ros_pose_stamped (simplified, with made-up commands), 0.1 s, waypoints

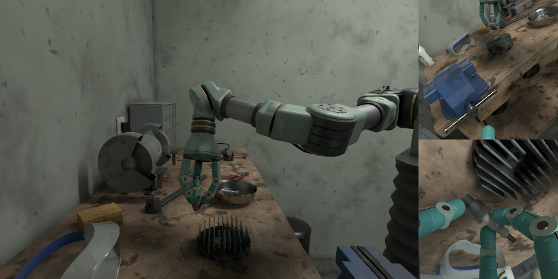R 572 -437 982, 28 20 -94, 51 80 32, 26, tips 0 -36 147, 12 6 147, -12 7 147. L 408 50 1074, 32 -94 -12, -94 -33 12, 142, tips 0 82 147, 71 -41 147, -71 -41 147. Camera 909 -22 1209, -66 -73 -17, -75 67 1
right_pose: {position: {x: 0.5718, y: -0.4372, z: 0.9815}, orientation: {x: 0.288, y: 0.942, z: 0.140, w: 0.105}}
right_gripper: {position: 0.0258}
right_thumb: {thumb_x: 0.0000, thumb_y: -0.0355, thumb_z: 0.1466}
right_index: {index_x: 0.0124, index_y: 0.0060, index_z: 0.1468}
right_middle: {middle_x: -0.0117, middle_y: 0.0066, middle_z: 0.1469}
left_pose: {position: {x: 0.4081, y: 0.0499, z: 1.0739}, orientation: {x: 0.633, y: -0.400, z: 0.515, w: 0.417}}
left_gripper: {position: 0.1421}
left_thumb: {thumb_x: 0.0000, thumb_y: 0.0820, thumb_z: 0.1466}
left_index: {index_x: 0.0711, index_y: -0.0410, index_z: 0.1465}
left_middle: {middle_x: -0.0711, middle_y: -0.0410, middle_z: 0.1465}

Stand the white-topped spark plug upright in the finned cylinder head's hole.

right_pose: {position: {x: 0.5614, y: -0.3935, z: 0.9807}, orientation: {x: 0.288, y: 0.944, z: 0.131, w: 0.097}}
right_gripper: {position: 0.0117}
right_thumb: {thumb_x: 0.0000, thumb_y: -0.0362, thumb_z: 0.1466}
right_index: {index_x: 0.0062, index_y: 0.0052, index_z: 0.1442}
right_middle: {middle_x: -0.0060, middle_y: 0.0056, middle_z: 0.1444}
left_pose: {position: {x: 0.4078, y: 0.0490, z: 1.0741}, orientation: {x: 0.633, y: -0.400, z: 0.516, w: 0.417}}
